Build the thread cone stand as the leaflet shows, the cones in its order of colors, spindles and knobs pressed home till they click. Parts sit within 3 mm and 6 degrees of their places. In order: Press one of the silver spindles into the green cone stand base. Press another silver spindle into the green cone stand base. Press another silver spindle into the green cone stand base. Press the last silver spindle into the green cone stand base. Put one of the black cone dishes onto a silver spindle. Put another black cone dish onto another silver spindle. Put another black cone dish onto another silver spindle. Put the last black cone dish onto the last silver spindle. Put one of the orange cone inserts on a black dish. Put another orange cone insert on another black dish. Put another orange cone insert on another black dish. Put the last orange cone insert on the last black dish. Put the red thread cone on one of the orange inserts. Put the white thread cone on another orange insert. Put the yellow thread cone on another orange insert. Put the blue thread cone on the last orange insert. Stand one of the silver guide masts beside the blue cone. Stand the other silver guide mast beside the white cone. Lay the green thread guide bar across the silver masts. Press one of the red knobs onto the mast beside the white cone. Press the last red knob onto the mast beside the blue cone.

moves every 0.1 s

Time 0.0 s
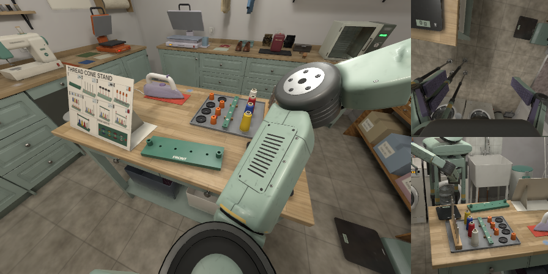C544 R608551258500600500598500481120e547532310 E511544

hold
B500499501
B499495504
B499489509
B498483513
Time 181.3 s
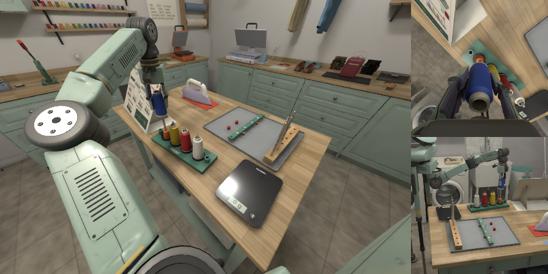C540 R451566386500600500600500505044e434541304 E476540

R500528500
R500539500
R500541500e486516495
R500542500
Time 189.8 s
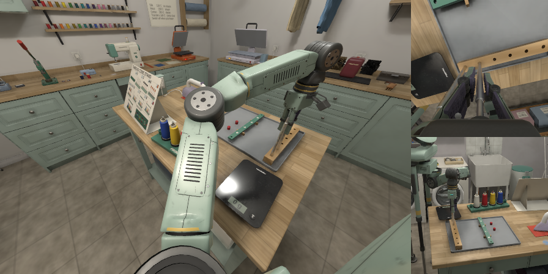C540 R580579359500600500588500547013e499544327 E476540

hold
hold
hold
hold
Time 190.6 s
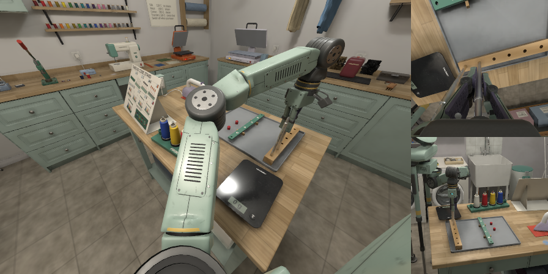C540 R580575359500600499588500547010e500543327 E476540

R496448501
R489445505
R472461513
R456482522
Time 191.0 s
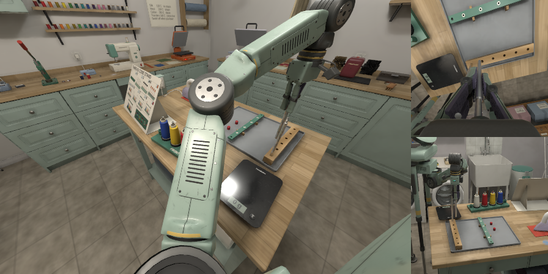C540 R572557363500600500588500547009e503535322 E476540

R443499529
R439506530
R436509530
R436509531
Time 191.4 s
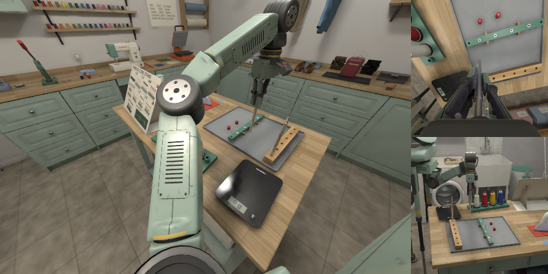C540 R547559375501600500588500547009e486536324 E476540

R438509530
R437509531
R439509530
R437509531
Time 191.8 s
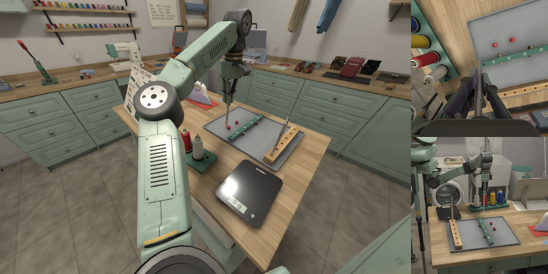C540 R522563388501600499588500547009e473539323 E476540

R439509530
R437509530
R438509528
R435508526
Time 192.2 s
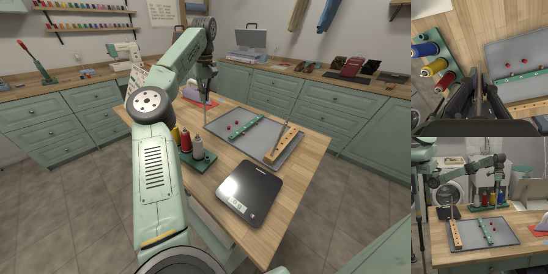C540 R496566401501600499588500547009e468542324 E476540

R433506519
R432503510
R432500499
R432498490
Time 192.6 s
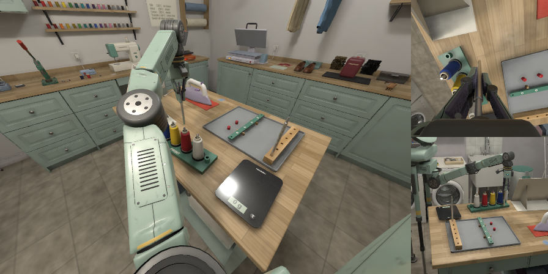C540 R467568404500600500588500547009e462543322 E476540

R434496481
R439495475
R451497475
R464501479
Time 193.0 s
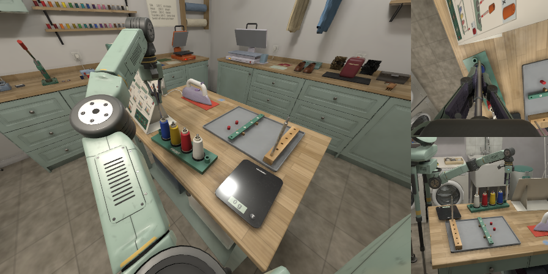C540 R444566395500600500588500547009e445542313 E476540

R483502489500500500500
hold
hold
hold
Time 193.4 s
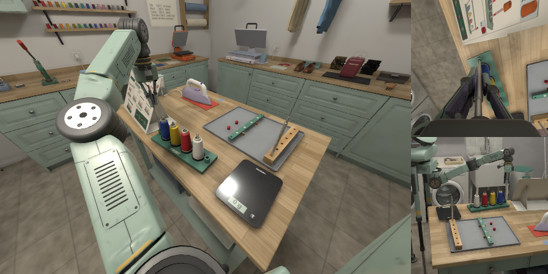C540 R441567393500600500588500547009e441543310 E476540

R500502500
R500505500
R500507500
R500507501
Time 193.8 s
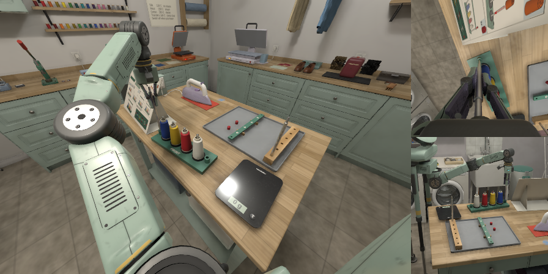C540 R441569393500600500588500547009e440544310 E476540

R500506500
R499505500
hold
hold
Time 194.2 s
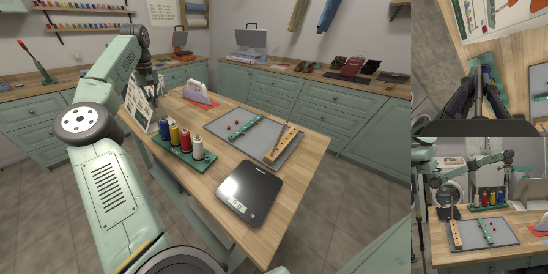C540 R441571393500600500588500547009e439545310 E476540

hold
R501512500
R501523500
R500524500
